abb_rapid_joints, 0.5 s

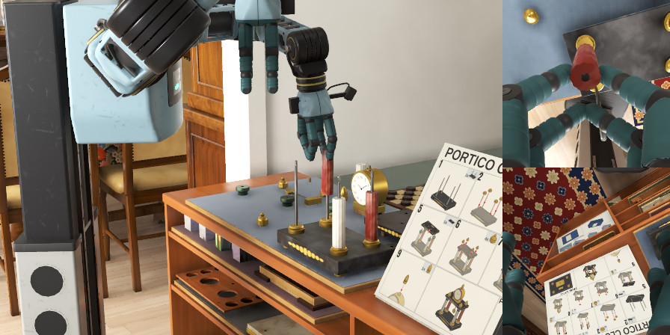R joints 128 73 -85 136 130 -109 -19, 268 -231 424, 0 0 -100, 0 100 0, 112, tips 19 -66 131, 19 66 131, -19 66 131, -19 -66 131. L joints 90 61 -98 131 -100 84 -5, 383 195 204, 10 3 -100, 26 -97 0, 16, tips 18 15 130, 19 -17 131, -19 -6 127, -19 5 127. Torso joints 751. Base. Camera 276 -1463 603, -2 97 -25, 100 1 -2
T_ROB_R: MoveAbsJ [128.2,72.9,-84.6,136.2,129.7,-109.1,-19.1], vmax, fine, tool0;
T_ROB_R: g_MoveTo 111.7;
T_ROB_R: Set_thumb [18.6,-65.9,131.1];
T_ROB_R: Set_index [18.6,65.7,131.2];
T_ROB_R: Set_middle [-18.6,65.7,131.2];
T_ROB_R: Set_ring [-18.6,-65.7,131.2];
T_ROB_L: MoveAbsJ [90.5,61.3,-97.8,130.5,-100.5,83.7,-5.1], vmax, fine, tool0;
T_ROB_L: g_MoveTo 15.7;
T_ROB_L: Set_thumb [18.1,15.1,130.3];
T_ROB_L: Set_index [18.6,-16.8,130.6];
T_ROB_L: Set_middle [-18.6,-5.6,126.9];
T_ROB_L: Set_ring [-18.6,5.4,126.8];
Set_torso [751.2];
Set_base [0.0,0.0,0.0];

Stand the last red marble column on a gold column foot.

T_ROB_L: MoveAbsJ [84.4,60.1,-101.6,128.6,-108.7,78.3,-4.2], vmax, fine, tool0;
T_ROB_L: g_MoveTo 0.2;
T_ROB_L: Set_thumb [18.2,0.2,124.0];
T_ROB_L: Set_index [18.6,7.9,119.0];
T_ROB_L: Set_middle [-18.6,6.0,120.9];
T_ROB_L: Set_ring [-18.6,-6.1,120.3];
Set_base [-0.1,-0.1,0.0];
